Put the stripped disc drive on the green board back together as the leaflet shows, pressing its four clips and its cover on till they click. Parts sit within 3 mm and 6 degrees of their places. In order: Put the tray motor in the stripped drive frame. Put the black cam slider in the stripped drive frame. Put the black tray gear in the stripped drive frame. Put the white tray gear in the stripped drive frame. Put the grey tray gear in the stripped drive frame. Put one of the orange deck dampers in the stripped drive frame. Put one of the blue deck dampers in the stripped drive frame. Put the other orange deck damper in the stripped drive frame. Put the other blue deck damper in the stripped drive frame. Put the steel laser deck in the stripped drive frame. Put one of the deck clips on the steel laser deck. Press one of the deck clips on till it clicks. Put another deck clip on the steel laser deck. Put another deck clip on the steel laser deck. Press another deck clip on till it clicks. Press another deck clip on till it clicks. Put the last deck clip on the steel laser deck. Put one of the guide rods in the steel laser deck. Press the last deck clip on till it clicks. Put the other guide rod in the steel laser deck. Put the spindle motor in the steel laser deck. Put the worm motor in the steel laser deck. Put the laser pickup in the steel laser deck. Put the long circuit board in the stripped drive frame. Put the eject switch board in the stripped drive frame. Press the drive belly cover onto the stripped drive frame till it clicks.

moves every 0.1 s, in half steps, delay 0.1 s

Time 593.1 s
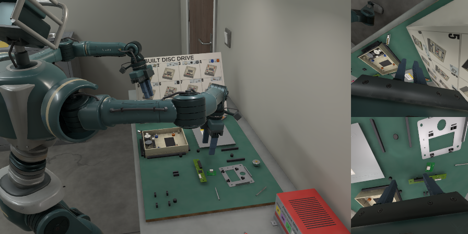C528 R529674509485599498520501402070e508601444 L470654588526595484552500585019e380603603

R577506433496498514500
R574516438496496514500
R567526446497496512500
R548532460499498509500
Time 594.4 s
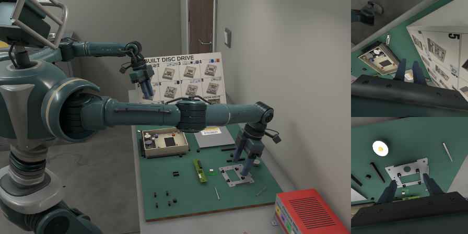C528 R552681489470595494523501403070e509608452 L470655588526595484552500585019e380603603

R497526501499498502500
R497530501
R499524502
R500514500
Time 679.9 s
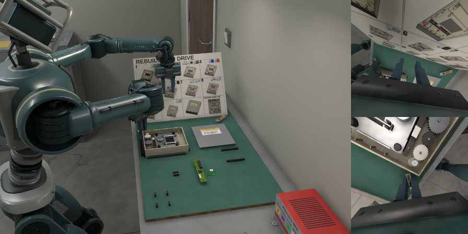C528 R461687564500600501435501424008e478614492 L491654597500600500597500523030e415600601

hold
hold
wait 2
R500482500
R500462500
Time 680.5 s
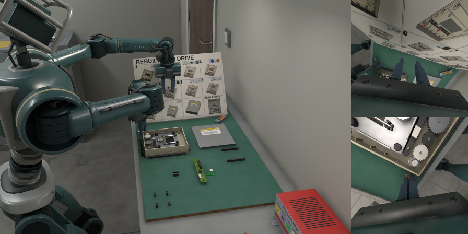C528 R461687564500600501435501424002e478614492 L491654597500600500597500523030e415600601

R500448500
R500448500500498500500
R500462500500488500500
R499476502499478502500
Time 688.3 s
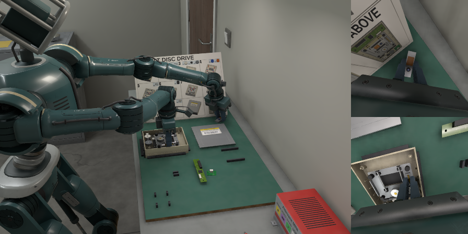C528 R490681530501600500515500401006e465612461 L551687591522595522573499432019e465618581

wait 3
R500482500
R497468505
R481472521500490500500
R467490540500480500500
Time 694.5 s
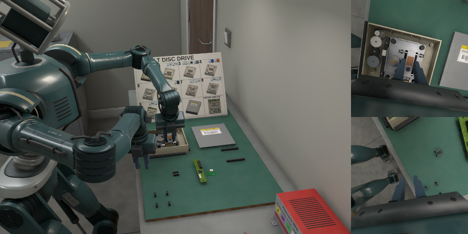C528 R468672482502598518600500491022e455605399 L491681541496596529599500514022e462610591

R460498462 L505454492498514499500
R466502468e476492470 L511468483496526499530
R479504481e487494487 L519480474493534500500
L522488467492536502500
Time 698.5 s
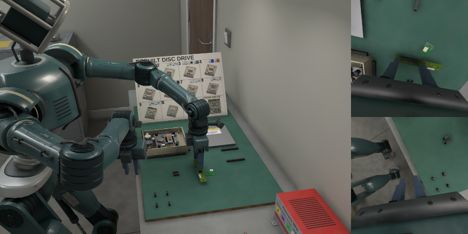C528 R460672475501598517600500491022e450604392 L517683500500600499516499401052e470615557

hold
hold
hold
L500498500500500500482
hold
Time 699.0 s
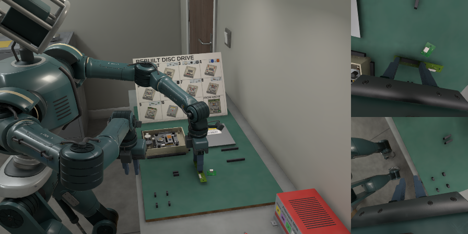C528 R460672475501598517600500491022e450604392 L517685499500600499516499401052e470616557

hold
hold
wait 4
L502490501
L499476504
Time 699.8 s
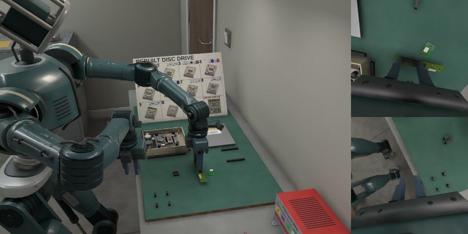C528 R460672475501598517600500491022e450604392 L517684499500600499516499401041e470616557

L496458517
L489450536
L480456563
L472470587
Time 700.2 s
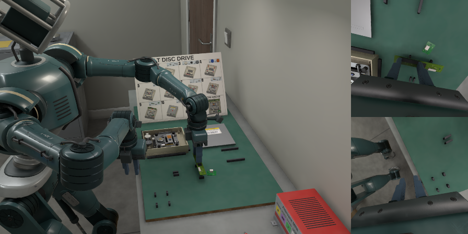C528 R460672474501598517600500491022e450604392 L516677503500600499515499401041e470612562

L470484600
L469494602
L468500601
L468502601
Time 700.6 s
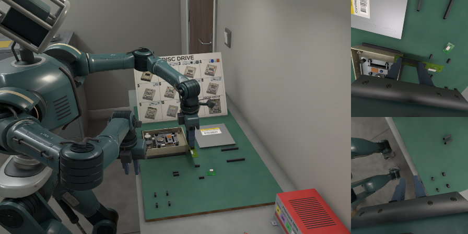C528 R460672475501598517600500491022e450604392 L511673520500600499515499401041e466609583

L470504597
L471508591
L477514571
L485518548500502500500
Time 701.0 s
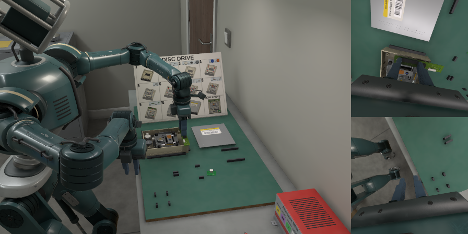C528 R460672475501598517600500491022e450604392 L504673543500600499516499401041e456609601

L495514523
hold
L500500500
hold
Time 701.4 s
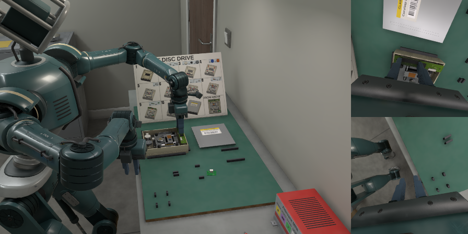C528 R460672475501598517600500491022e450604392 L502676549500600499515499401041e452610606

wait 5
L498504499
L498510499499498502500
L498516499
L501516498
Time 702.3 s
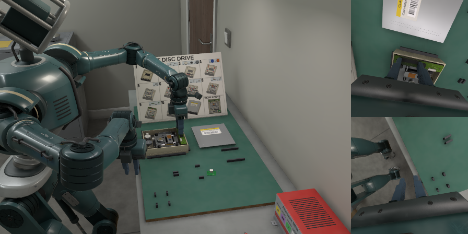C528 R460672475501598517600500491022e450604392 L502677549500600499516499401041e453610606

L501514498
L502508501
L500506500
L500506500
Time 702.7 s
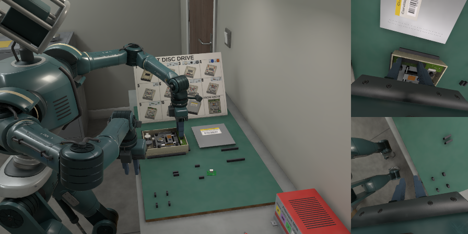C528 R460672475501598517600500491022e450604392 L502680549499600499516499401041e453612605

hold
hold
hold
L500500500500500500510
L500500500500500500504
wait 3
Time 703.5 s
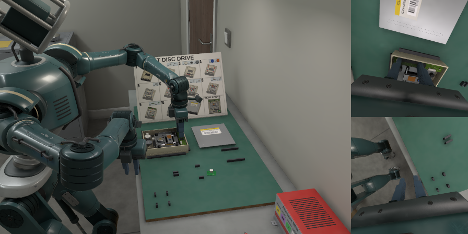C528 R460672475501598517600500491022e450604392 L502680549500600499516499401041e453612605

hold
hold
R521502504 L500482500
R543504511 L503466502e502476501
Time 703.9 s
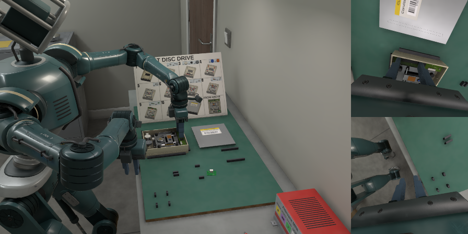C528 R460672475501598517600500491022e450604392 L502680549500600499516499401045e453612605

R566506519 L519456515e502472501
R583508523 L534456532e498480503
R595508526 L550464544
R597510527 L557482552
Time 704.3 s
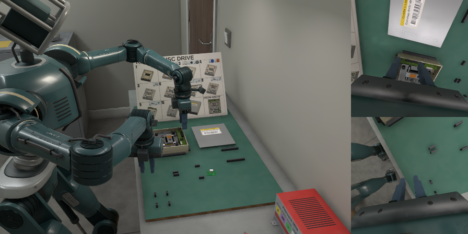C528 R476673479501599517600500491022e454606397 L507671553500600499516499401045e453608606

R597510527 L550500544
R597510527501500498500 L535510530
R597508527 L518510516
R597508527
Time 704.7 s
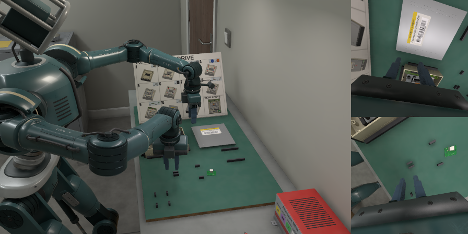C528 R496675485501598518600500491022e460608408 L516671561499600498516499401045e454608604

R597510527
R597510527
R593512525
R585516524
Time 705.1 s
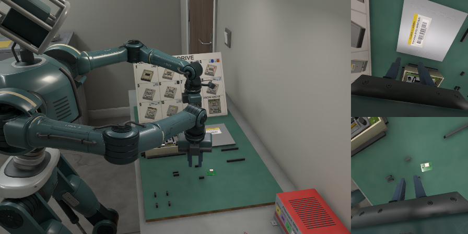C528 R516677490501598518600500491022e465611423 L516671562500600499515499401045e454608604

R565520518501500498500
R544520512
R523514505
hold
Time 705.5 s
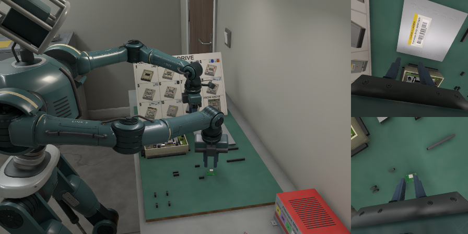C528 R528681494501598518600500492022e467615440 L516671562500600499516499401045e454608604

hold
hold
hold
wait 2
R500512500
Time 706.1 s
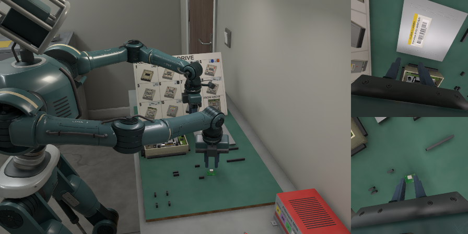C528 R529681494502598518600500491022e467616441 L516671562500600499516499401045e454608604

R501526498499498502500
R500532500
R500526500
hold
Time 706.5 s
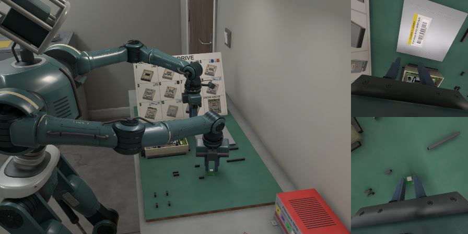C528 R529686494501598518600500492022e467618444 L516671562500600499516499401045e454608604

R500504500
hold
hold
R500500500500500500485
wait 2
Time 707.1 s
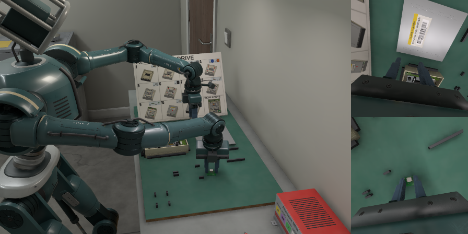C528 R529687494501598518600500492022e466619444 L516671562500600499516499401045e454608604

hold
hold
hold
R500500500500500500496
R500500500500500500504
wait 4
R500488500
R500474500
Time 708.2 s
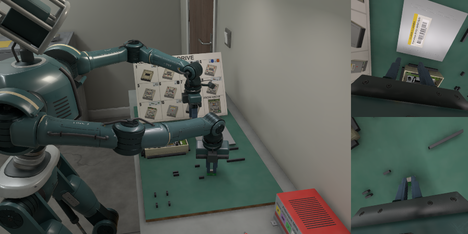C528 R529687494501598518600500492011e466619444 L516671562500600499516499401045e454608604

R493468503500490500500
R483472508500478500500
R471476515500468500500
R464480519500464500500
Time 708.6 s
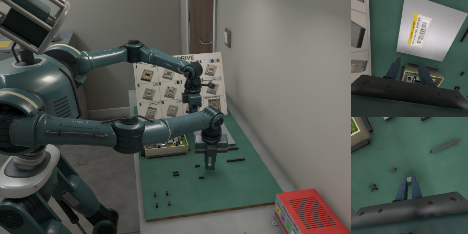C528 R527681495500598518600500503011e467616442 L516671562500600499516499401045e454608604

R459486523500462500500
R459490523500462500500
R456494524502462501500
R455494525501462503500
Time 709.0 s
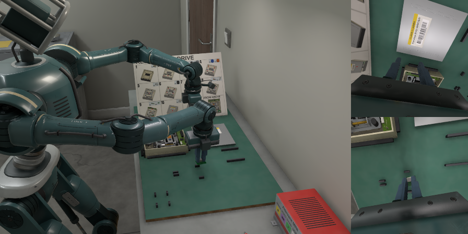C528 R518678500495598517596499530011e467614439 L516671562500600499516499401045e454608604

R455496525499462502500
R455496525500464500500
R456496524500464500500
R456494524500462500500
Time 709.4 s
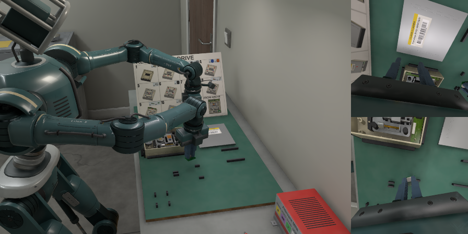C528 R508677505491598515584500554011e467614438 L516671562500600499516499401045e454608604

R455494525500462500500
R455496525500462500500
R456496524499462502500e500492512
R456496524499464502500e500490512
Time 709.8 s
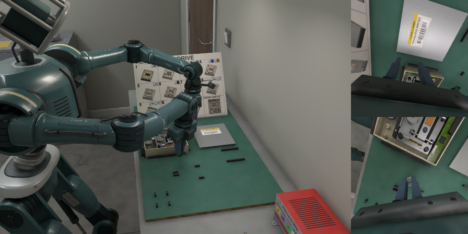C528 R499676510487598512566500575011e467613440 L516671562500600499516499401045e454608604

R456494524500464500500
R455496525500462500500
R456494526502462501500
R455494525502462501500
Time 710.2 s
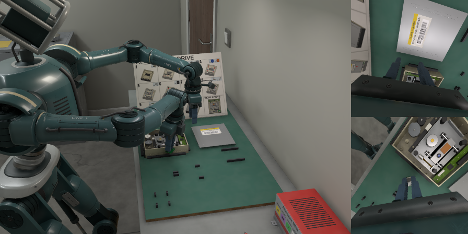C528 R489675515484598508543500590011e467612443 L516671562500600499516499401045e454608604

R456496524500464500500
R455496525500462500500
R456496524499462502500
R456498524500464500500
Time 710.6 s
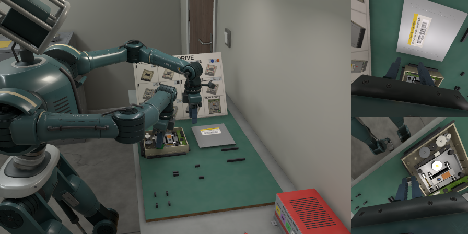C528 R480674520483598503517500599011e467612447 L516671562500600499516499401045e454608604

R459504523500464500500
R461508523500466500500
R470510516500474500500
R481508511500480500500
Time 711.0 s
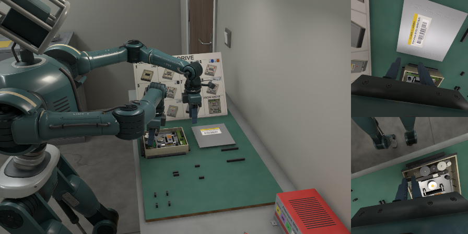C528 R472675524482598499494500600011e467612452 L516671562500600499516499401045e454608604

R491506503
hold
hold
hold
hold
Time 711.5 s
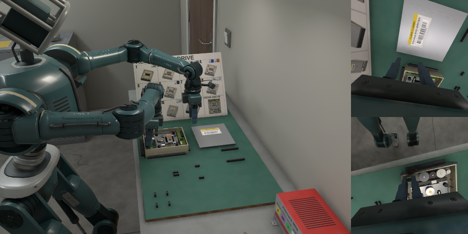C528 R470676525483598498486500599011e466612454 L516671562500600499516499401045e454608604

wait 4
R500504500501498498500
R500510500
R500516500
R500518500
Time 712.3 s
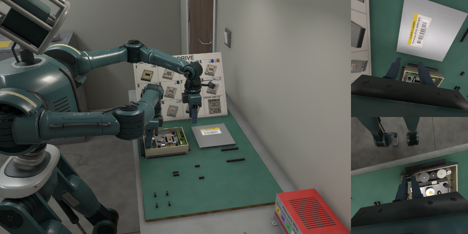C528 R470678525483599498485499599011e466613453 L516671562500600499516499401045e454608604

R500514500
R500508500
R500504500
R499504502
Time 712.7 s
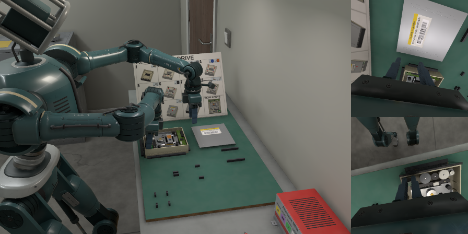C528 R470680525483599498485500599011e466614454 L516671562500600499516499401045e454608604

hold
hold
hold
R500500500500500500510
R500500500500500500503
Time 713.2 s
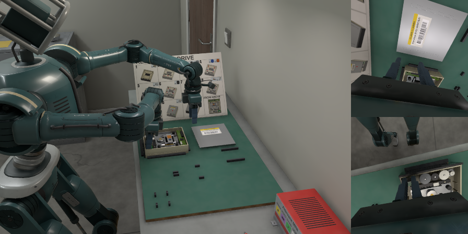C528 R470680525483599498485500599011e466615454 L516671562500600499516499401045e454608604

hold
hold
hold
hold
hold
